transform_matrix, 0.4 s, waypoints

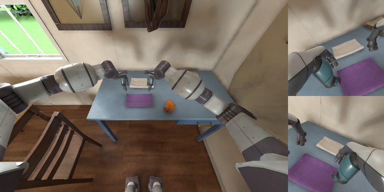R 692 -46 968, -15 21 -97, 99 1 -15, 43, tips 21 26 153, 30 90 154, 5 90 154. L 694 152 969, -13 -21 -97, -99 -1 14, 44, tips 21 -26 153, 30 -90 155, 6 -90 155. Base. Head 0 50. Camera 103 0 1545, 64 0 -77, 0 -100 0
right matrix: 0.020 0.989 -0.149 0.692 0.978 0.012 0.209 -0.046 0.209 -0.150 -0.966 0.968; gripper: 0.043; thumb: 0.021 0.026 0.153; index: 0.030 0.090 0.154; middle: 0.005 0.090 0.154
left matrix: 0.042 -0.990 -0.134 0.694 -0.978 -0.014 -0.206 0.152 0.202 0.140 -0.969 0.969; gripper: 0.044; thumb: 0.021 -0.026 0.153; index: 0.030 -0.090 0.155; middle: 0.006 -0.090 0.155
base: 0.000 0.000 0.000
head: -0.001 0.873

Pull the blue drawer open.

right matrix: 0.006 0.997 -0.078 0.662 0.978 0.010 0.208 -0.046 0.208 -0.078 -0.975 0.973
left matrix: 0.029 -0.997 -0.066 0.660 -0.979 -0.015 -0.204 0.152 0.203 0.071 -0.977 0.973
head: 0.013 0.871
